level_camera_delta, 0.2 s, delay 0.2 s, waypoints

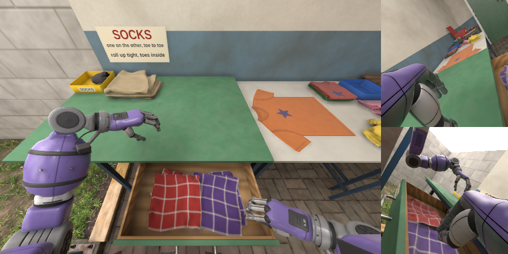R 184 470 58, -48 85 23, -77 -53 36, 0, tips 14 42 123, 21 52 126, 4 50 125, -13 51 122. L -152 369 301, 36 91 19, -81 41 -42, 51, tips 15 -14 125, 21 -80 125, 4 -80 126, -13 -80 122. Base. Head 0 48. Camera 1282, 0 74 67, 100 0 0

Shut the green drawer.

R506499469502506503500t500501499i500498499m499499500r500500500 L500500499500500501500t500500500i500500500m500500500r500501500 B500500500 E500499
